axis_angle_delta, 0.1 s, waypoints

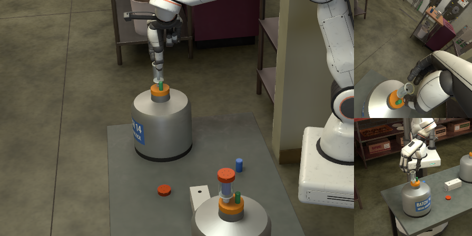R 655 -113 1100, 3 0 -100, 33 -94 1, 39, tips 21 36 176, 34 97 178, 9 97 177, -14 58 85, -31 57 77. Base. Camera 187 1495 1946, 21 -82 -54, -97 -22 -4

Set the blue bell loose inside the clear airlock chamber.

position: -0.7 0.0 2.3; rotation: 0.63 0.18 0.76 0.2; gripper: 3.9; thumb: 0.0 0.1 0.0; index: 0.0 0.0 0.0; middle: 0.0 0.0 0.0; ring: 0.0 -0.1 0.6; little: 0.2 -0.2 0.4
base: 0.0 0.0 0.0
